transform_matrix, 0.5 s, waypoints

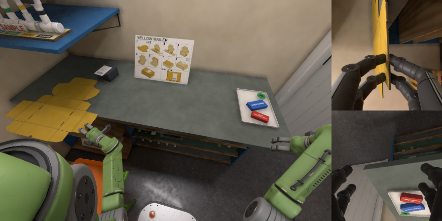R 476 -444 907, 32 -20 -93, 23 97 -13, 112, tips 18 -64 147, 18 64 147, -18 65 147, -18 -65 147. L 404 566 804, 32 92 -21, -7 -20 -98, 0, tips 19 6 146, 18 -7 146, -18 -7 146, -18 6 147. Base. Head 14 50. Camera 107 18 1472, 62 15 -77, 24 -97 0
right matrix: -0.920 0.228 0.318 0.476 0.171 0.965 -0.197 -0.444 -0.352 -0.126 -0.927 0.907; gripper: 0.112; thumb: 0.018 -0.064 0.147; index: 0.018 0.064 0.147; middle: -0.018 0.065 0.147; ring: -0.018 -0.065 0.147
left matrix: 0.946 -0.069 0.316 0.404 -0.324 -0.201 0.924 0.566 0.000 -0.977 -0.213 0.804; gripper: 0.000; thumb: 0.019 0.006 0.146; index: 0.018 -0.007 0.146; middle: -0.018 -0.007 0.146; ring: -0.018 0.006 0.147
base: 0.000 0.000 0.000
head: 0.243 0.871

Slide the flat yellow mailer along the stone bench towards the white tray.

right matrix: -0.920 0.228 0.318 0.476 0.171 0.965 -0.197 -0.444 -0.352 -0.127 -0.927 0.906; thumb: 0.018 -0.065 0.147; middle: -0.018 0.064 0.147; ring: -0.018 -0.064 0.147
left matrix: 0.945 -0.071 0.318 0.409 -0.326 -0.198 0.924 0.368 -0.002 -0.978 -0.210 0.804; thumb: 0.019 -0.013 0.136; index: 0.018 0.022 0.129; middle: -0.018 0.020 0.130; ring: -0.018 -0.024 0.129
head: 0.241 0.870
